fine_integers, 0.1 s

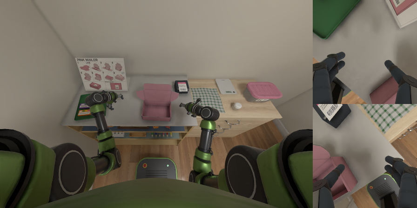R 487 -230 985, 41 -2 -91, -53 -82 -22, 95, tips 0 -57 146, 12 55 147, -12 55 147. L 558 315 975, 27 3 -96, 71 -68 18, 94, tips 0 56 146, 12 -54 147, -12 -55 147. Base. Head 0 57. Camera 103 1 1670, 54 0 -84, 0 -100 0
48669,-23028,98516,-28357,9023,-6140,9478,0,-5713,14579,1151,5493,14683,-1151,5457,14668,55752,31469,97496,27776,12171,3974,9355,0,5625,14589,1151,-5374,14680,-1152,-5507,14712,0,0,0,9,9998

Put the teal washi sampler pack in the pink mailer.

48603,-23058,98517,-28355,9025,-6144,7426,0,-4613,14578,1151,4347,14683,-1151,4259,14668,58516,37164,96940,26672,15224,2856,7449,0,4534,14589,1151,-4239,14680,-1151,-4478,14712,4,-8,-1,29,10000
